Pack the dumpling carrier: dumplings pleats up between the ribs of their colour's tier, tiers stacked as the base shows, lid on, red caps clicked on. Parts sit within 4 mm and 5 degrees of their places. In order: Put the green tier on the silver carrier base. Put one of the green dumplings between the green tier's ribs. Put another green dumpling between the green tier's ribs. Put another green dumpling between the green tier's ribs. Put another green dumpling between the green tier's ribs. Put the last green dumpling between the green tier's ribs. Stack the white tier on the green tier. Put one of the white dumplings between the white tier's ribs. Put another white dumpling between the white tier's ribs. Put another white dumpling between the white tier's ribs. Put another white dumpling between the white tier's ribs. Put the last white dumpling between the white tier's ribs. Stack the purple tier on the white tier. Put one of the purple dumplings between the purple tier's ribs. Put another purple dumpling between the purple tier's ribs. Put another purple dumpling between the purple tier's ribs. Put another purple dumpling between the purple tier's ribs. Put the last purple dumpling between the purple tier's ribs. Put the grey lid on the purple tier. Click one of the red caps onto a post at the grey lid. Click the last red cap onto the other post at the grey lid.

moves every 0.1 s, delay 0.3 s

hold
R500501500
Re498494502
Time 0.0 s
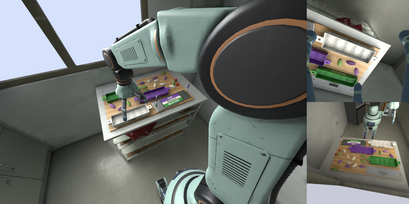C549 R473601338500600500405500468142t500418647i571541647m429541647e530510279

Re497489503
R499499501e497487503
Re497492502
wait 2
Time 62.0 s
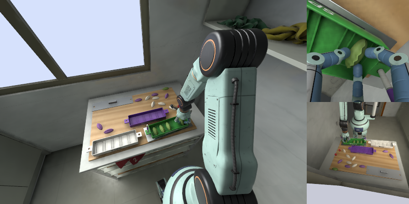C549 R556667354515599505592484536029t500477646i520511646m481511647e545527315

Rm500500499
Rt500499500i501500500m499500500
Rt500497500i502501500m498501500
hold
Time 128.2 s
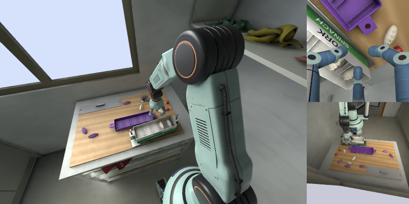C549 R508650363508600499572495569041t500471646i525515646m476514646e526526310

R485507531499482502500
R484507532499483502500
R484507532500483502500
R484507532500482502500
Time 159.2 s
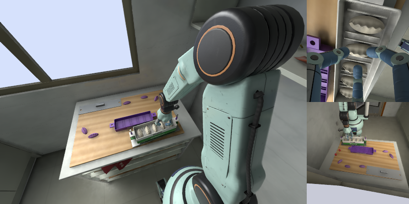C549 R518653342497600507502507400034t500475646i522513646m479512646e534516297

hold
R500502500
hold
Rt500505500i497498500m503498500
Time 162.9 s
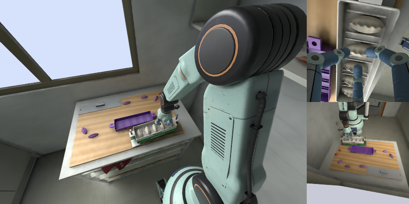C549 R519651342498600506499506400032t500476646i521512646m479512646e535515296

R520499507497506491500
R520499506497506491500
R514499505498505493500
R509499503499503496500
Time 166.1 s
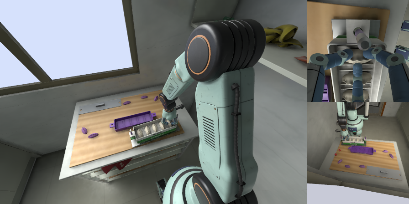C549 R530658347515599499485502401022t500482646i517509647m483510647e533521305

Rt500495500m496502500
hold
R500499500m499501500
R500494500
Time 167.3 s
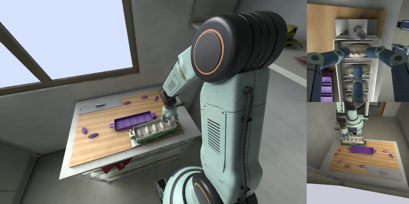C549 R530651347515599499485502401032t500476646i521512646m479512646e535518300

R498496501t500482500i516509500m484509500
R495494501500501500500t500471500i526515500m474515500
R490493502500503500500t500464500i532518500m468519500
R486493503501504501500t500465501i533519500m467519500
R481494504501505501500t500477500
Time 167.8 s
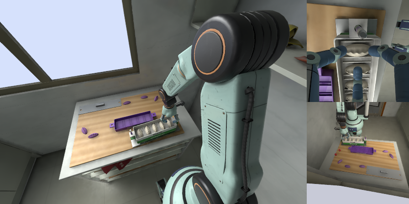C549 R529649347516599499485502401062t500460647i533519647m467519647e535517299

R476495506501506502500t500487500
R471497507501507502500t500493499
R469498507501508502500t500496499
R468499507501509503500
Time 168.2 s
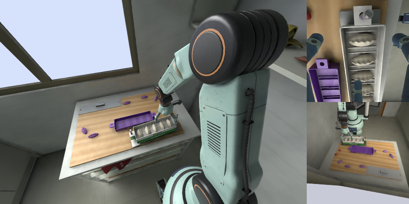C549 R523647348514599499478503402131t500427647i564537647m436537647e533517299

R468500507501509503500t500501500
R467500507501509503500
R467499507501509502500
R467499508501509502500
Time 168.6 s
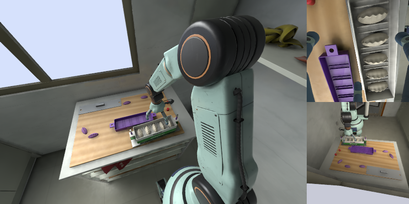C549 R507646352511599499465503406137t500422646i566538647m434538647e527520301

R467500508501508503500
R467500507501508503500
R468500507501509503500
R468501507501509503500
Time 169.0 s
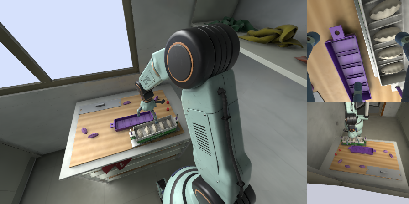C549 R493646355507600500452503412136t500423647i566538647m434538647e521523303

R468503508500508503500
R469504507500508502500
R471507507501508502500
R474512505501507502500
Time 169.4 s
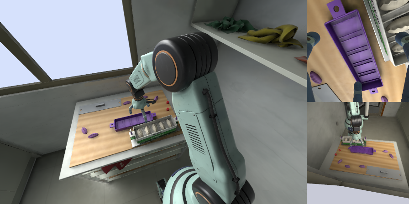C549 R478646359504600500441502419136t500423647i566538647m434538647e515528306

R479515504500505502500
R485515504500504502500
R490514503
R495512501500501501500
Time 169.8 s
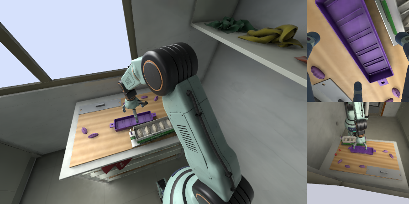C549 R468650361502600500434501425136t500423647i566538647m434538647e510532308

R498510500
R500506500
hold
R500500500
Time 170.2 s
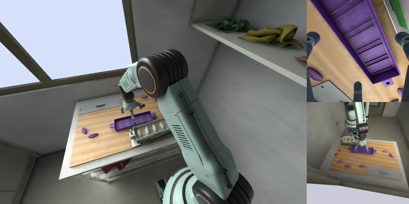C549 R464656362500600500431500427136t500423647i566538647m434538647e507537311

hold
R500501500500501500500
R500505500
R500510500
R500516500
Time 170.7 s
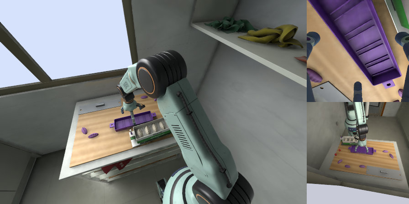C549 R464657362500600500431500427136t500423647i566538647m434538647e506538311

R500520500
R500520499
R500516500
R500512500
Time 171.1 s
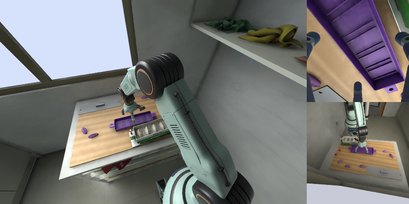C549 R464662362500600500431500428136t500423647i566538647m434538647e505540313

R500508500
R500505499
hold
R500500500
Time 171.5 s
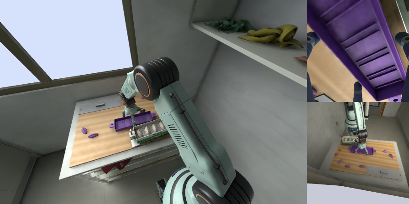C549 R464668362500600500431500428136t500423647i566538647m434538647e503544315

Rt500505500i497498500m503498500
hold
Ri497498500m503498500
Rt500503500i497498500m503498500
Ri497498500m503498500
Rt500502500m503498500
Rt500502500i501501500m503499500
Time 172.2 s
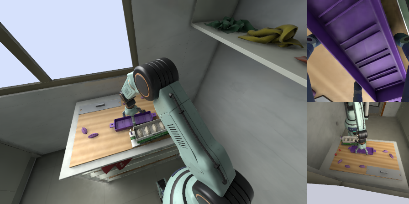C549 R464669362500600500431500428126t500429647i562535647m438535647e503545315

Rt500503500m503499500
Rt500503500m503499500
Rt500503500m503498500
Rt500503500i501500500m503498500
Rt500503500m503498500
Rt500498500m504498500
hold
Rm504498500
Rt500502500i497498501
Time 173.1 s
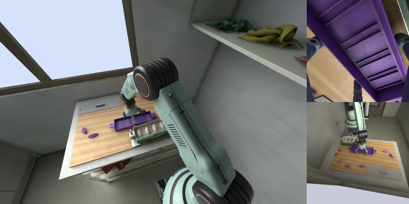C549 R464669362500600500431500428120t500433647i564536647m445531647e503545315

Rt500507501i491496502m507496501
Rt500511501i486493503m512494501
hold
Rt500508500i487493502m511495500
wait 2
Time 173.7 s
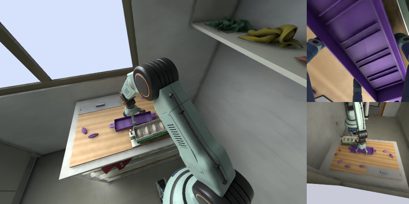C549 R464669362500600500431500428113t500437647i562535647m448528647e503545315

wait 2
R500495500
R500488500
R500477500
R502466499
R507456496500499500500
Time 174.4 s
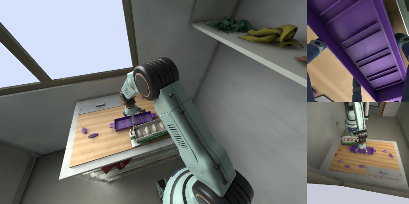C549 R464667362500600500431500428111t500439647i562536647m449526647e503543314

R514451493
R523451489500499500500
R530456486
R536463482499498499500m510498500
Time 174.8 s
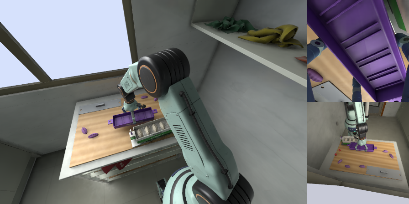C549 R467650360500600500431500427110t500439647i562536647m449526647e510532308

R541468479499497499500
R544473478
R544477478499498500500
R539489480
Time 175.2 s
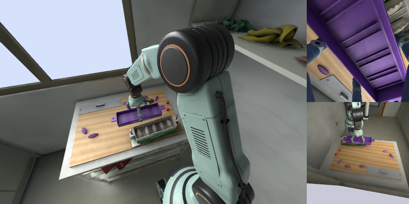C549 R482633352500600501434500425110t500439647i562536647m449526647e523518296

R533503484499498499500m510499500
R523518489
R513527494
R506526497
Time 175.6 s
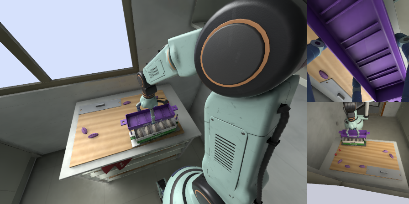C549 R499629344499600500436500424110t500439647i562536647m450526647e533511286

R502517499
R501508499
hold
hold
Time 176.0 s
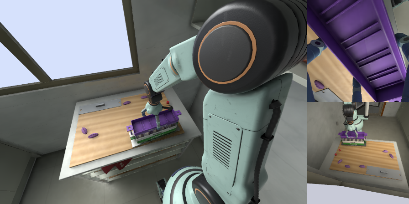C549 R503638342500600500436500423110t500439647i562535647m450526647e532513289

R499501500
R499505500499499499500
R500507500
R500507500
R500506500
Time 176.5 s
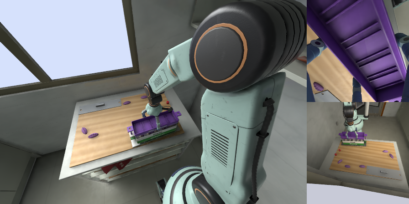C549 R503640342500600500436500423110t500439647i562535647m450526647e531513291

R500506500
hold
hold
hold
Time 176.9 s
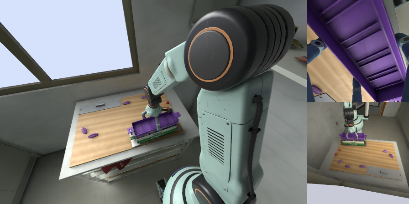C549 R503644342501600499437500423110t500439647i562535647m450526647e529515294

R500504499
R500509499
R500509500i486493502
R500507501500500501500t500503500i490495501m507499500
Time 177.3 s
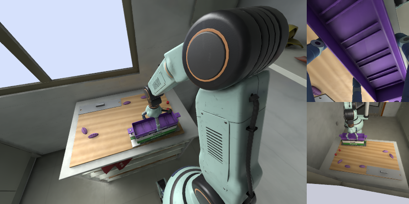C549 R503645342501600499437500423110t500439647i562535647m450526647e529516295

R501504500t500501500i497498501m503500500
Rt500499500i501500500m499501500
Rt500497500i503501500m497502500
Rt500495500i504502500m495503500
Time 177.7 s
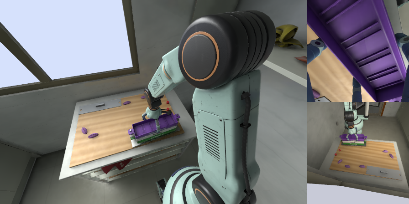C549 R503649342500600499437499423111t500439647i563536647m450526647e528517297

Rt500488500i507504500m484511499
Rt500488500i505504500m487510500
Ri501501500m491507499
Ri496498500
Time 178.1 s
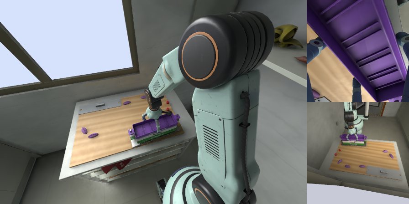C549 R503649342500600499437499423119t500435647i567538647m446528647e528517297

Ri494497500
Rm500501500
hold
hold
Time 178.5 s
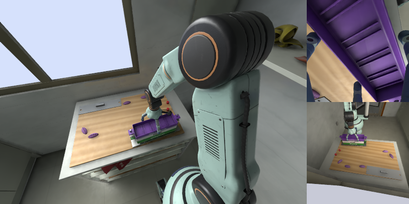C549 R503649342500600499437499423137t500424647i568539647m435537647e528517297

R499493500
R499484500
R497472499
R491464499500498500500t500505500i495497500m505497500
R477468497500493500500t500511500i490494500m510494500
